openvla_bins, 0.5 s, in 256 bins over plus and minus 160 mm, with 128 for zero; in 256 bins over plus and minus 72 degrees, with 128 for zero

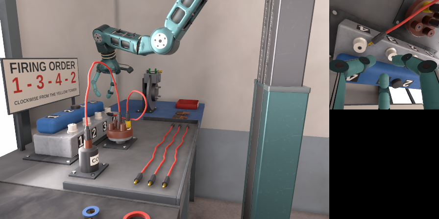R -251 -64 984, -13 99 -1, -29 -4 -96, 34, tips 0 -25 152, 21 12 152, -22 13 152. Base. Camera 1130, 2 -98 -22

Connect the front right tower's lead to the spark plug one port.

147 123 123 158 84 127 58 128 128 128 128 128 128 128 128 128 128 128 128
